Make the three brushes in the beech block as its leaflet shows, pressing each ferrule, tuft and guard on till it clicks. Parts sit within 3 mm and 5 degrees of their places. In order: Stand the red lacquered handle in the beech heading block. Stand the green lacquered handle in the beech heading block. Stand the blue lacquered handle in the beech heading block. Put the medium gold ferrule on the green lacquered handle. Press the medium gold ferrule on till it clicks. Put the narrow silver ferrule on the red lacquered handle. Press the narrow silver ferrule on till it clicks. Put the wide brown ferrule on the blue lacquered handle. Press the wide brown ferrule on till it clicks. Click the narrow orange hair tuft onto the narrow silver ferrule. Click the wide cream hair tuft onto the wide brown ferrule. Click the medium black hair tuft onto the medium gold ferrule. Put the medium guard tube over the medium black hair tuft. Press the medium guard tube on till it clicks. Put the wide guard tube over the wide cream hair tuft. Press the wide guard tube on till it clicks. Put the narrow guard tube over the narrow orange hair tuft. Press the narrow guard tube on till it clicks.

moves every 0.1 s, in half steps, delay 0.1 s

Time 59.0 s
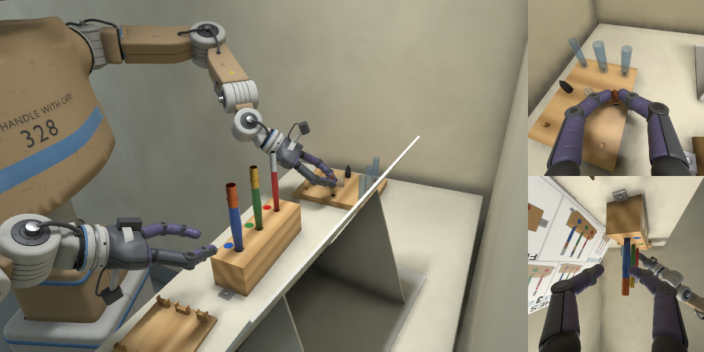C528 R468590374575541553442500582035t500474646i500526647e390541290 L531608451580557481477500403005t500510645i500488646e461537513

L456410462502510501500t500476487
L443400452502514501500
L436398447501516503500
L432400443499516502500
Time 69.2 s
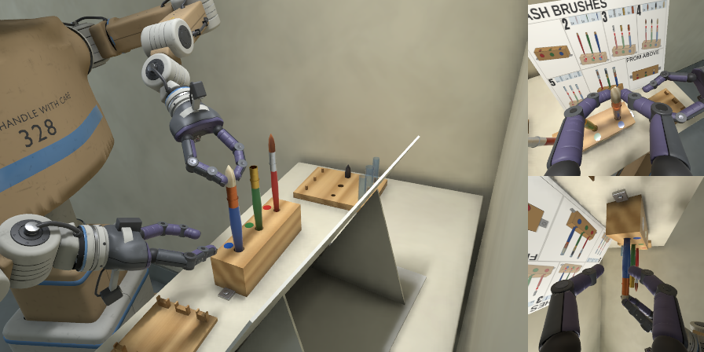C528 R468590374575541553442500582035t500474646i500526647e390541290 L480570392547556432418499442010t500513645i500487646e460516492

L488490517t500501500i500499500
L482484531t500503500i500497500
L488486551502494501500t500504500i500496500e497478531
L503492567501488503500t500508500i500492500e497480540
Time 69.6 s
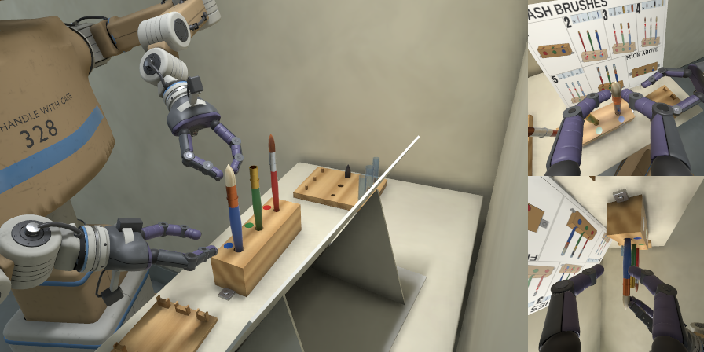C528 R468590374575541553442500582035t500474646i500526647e390542290 L478569397548557433419500442016t500517645i500484646e460513496

L524504583503482503500i500493500
L540512595503478503500
L550520602503474503500
L555524606503470503500t500501501
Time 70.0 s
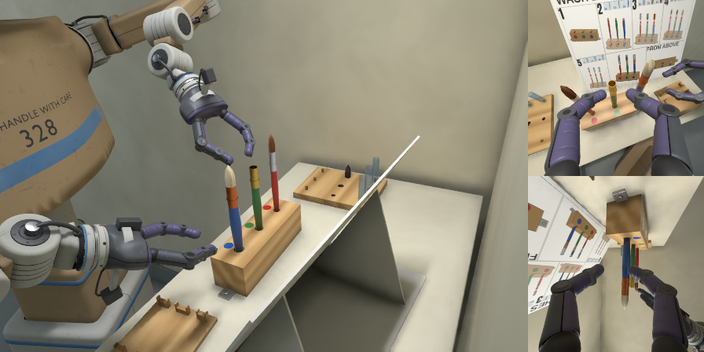C528 R468590374575541553442500582035t500474646i500526647e390541290 L484570413554559440427499432029t500523645i500478646e459511505

L560528606505470502500
L562528601504470502500
L567534600502468501500e493522550
L567536594502468501500
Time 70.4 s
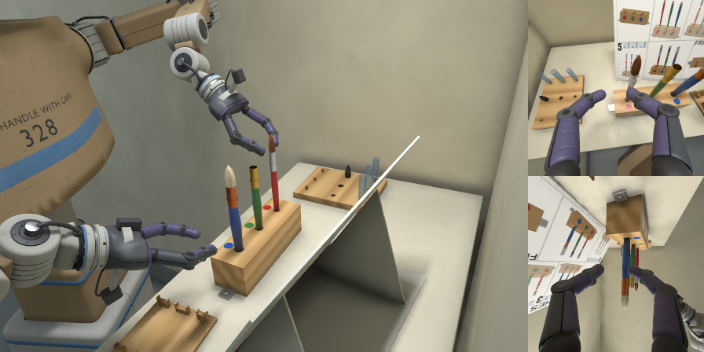C528 R468590374575541553442500582035t500474646i500526647e390541290 L499578438566561456445499416030t500524646i500477646e457516521

L571540589503468499500
L573542586501468498500
L578546584501466498500
L581548578500466496500
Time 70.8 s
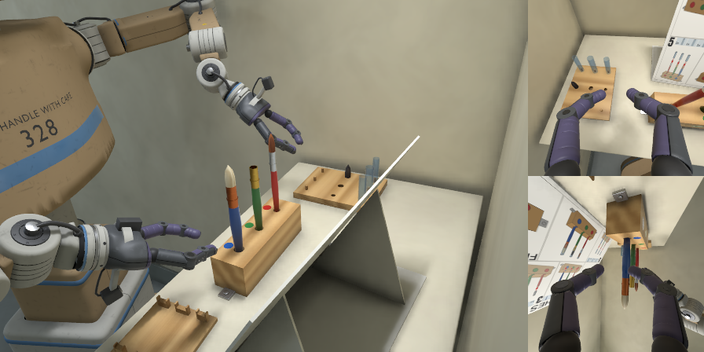C528 R468590374575541553442500582035t500474646i500526647e390541290 L513586454573562471463500407030t500524646i500477646e456521526

L582552570500468496500
L583554564500468496500
L579552553499472493500
L569548542499476493500
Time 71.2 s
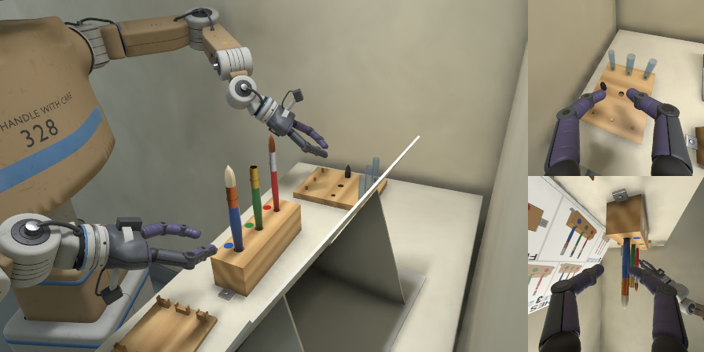C528 R468590374575541553442500582035t500474646i500526647e390541290 L533599470580560491488500401030t500524646i500477646e458532525

L549542527498482495500
L531536510500486496500
L513520501
hold
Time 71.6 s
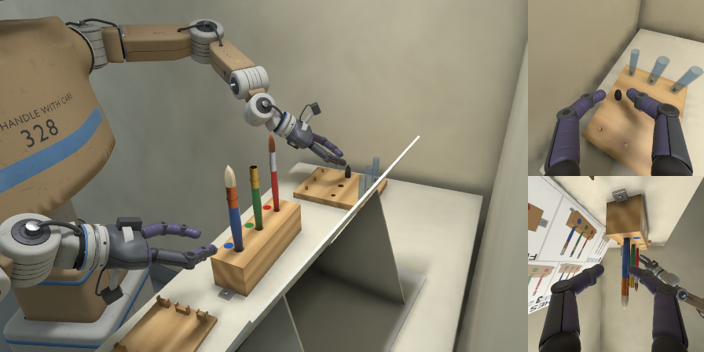C528 R468590374575541553442500582035t500474646i500526647e390541290 L541606474582558499498500400030t500524646i500477646e459537521

L496498498498500499500
hold
L501500498t500494500i500504501
L510520498
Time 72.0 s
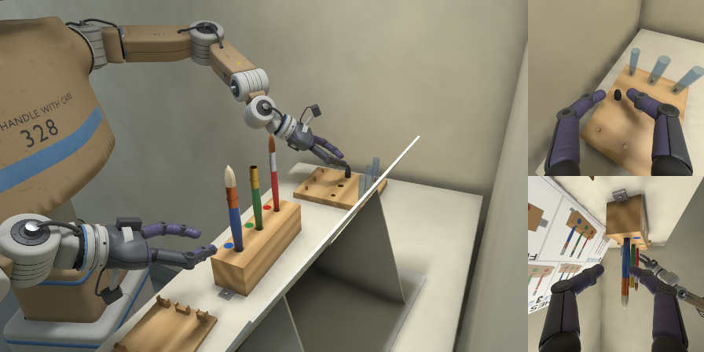C528 R468590374575541553442500582035t500474646i500526647e390541290 L541607474582557499498500400028t500522646i500478646e459538520

L517538497t500494500i500505500
L517540497t500494500i500506500
L512530499t500494500i500506500
Lt500494500i500506500
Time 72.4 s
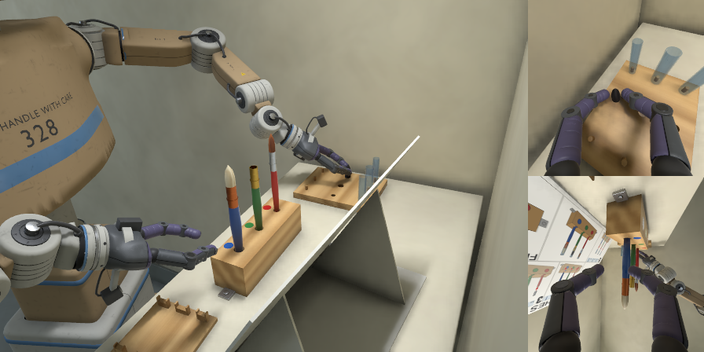C528 R468590374575541553442500582035t500474646i500526647e390541290 L544614473582557499499500400015t500515646i500483647e460542516

Lt500494500i500506500
Lt500491496i500515494
L497494501t500482489i500528484
L497478501t500474484i500538475
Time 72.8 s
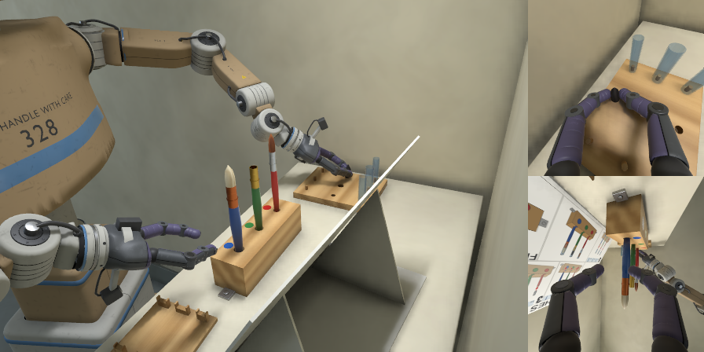C528 R468590374575541553442500582035t500474646i500526647e390541290 L545615473582557499498500400009t500512647i500486647e460543515

L496454500t500475485i500536477
L480438495500504500500t500475486i500536477
L460428486499508502500
L435422475499514502500
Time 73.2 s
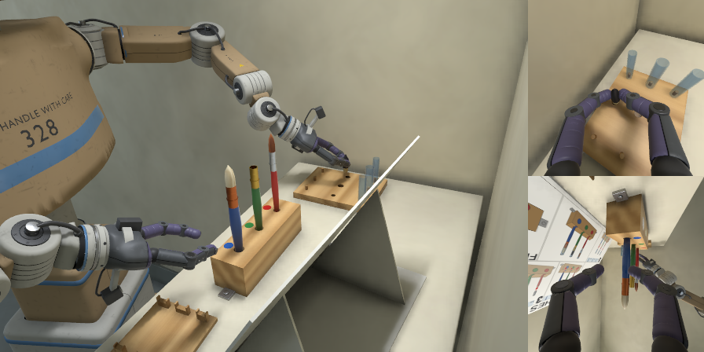C528 R468590374575541553442500582035t500474646i500526647e390541290 L542606472582557497496500400007t500511645i500487646e460538518

L418416463501518503500e493446525
L407414453501522503500e493442516
L408416447500524504500
L405416437500526504500
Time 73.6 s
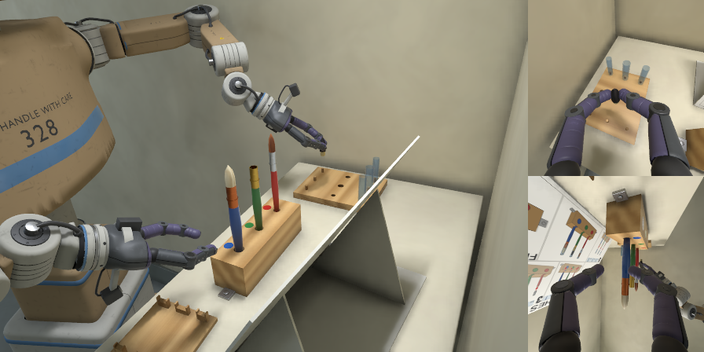C528 R468590374575541553442500582035t500474646i500526647e390541290 L525589463580558486483499402007t500511645i500487646e458528525

L408420432503526503500
L411424420502526501500
L416430414501528503500
L423438404501530503500
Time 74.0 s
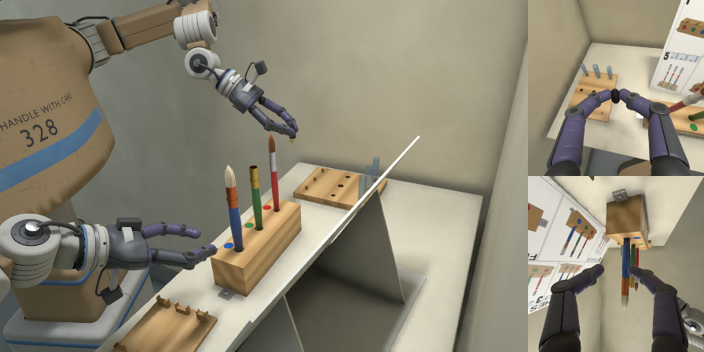C528 R468590374575541553442500582035t500474646i500526647e390541290 L505572446574559469462500407007t500511645i500487646e458514518

L429446395500530500500
L436456385498530499500
L447466384498530499500e501482430
L460478390499528497500e502496437
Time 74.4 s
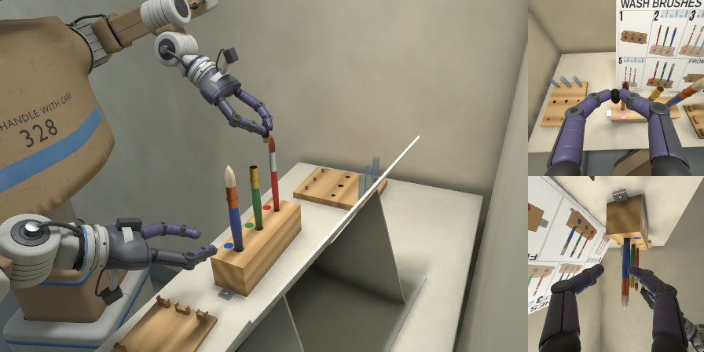C528 R468590374575541553442500582035t500474646i500526647e390541290 L494564425567559456445500416007t500511645i500487646e458508508

L471488408499524497500e503506451
L482504437496518498500
L493516468496514498500
L497514492
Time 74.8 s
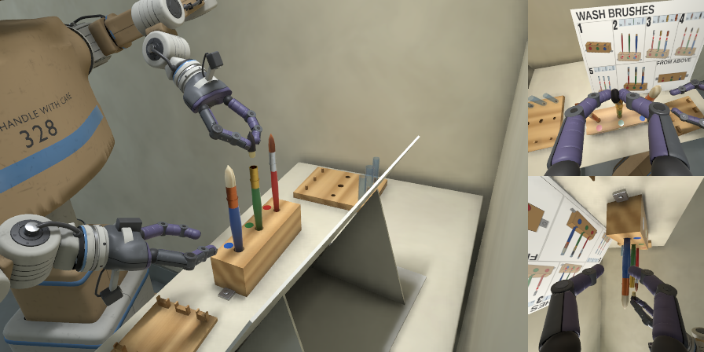C528 R468590374575541553442500582035t500474646i500526647e390541290 L489564407561558445433500426007t500511645i500487646e459509497

L497506501
hold
hold
hold
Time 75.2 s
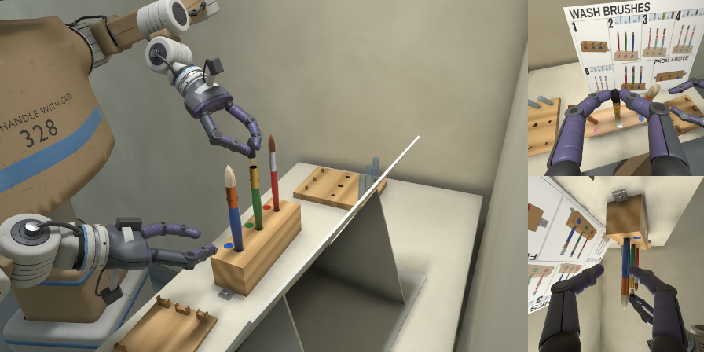C528 R468590374575541553442500582035t500474646i500526647e390541290 L489565407560557444432500427007t500511645i500487646e459510497

hold
L500504500502500501500
L499512497504500500500
L499520497
L497524501
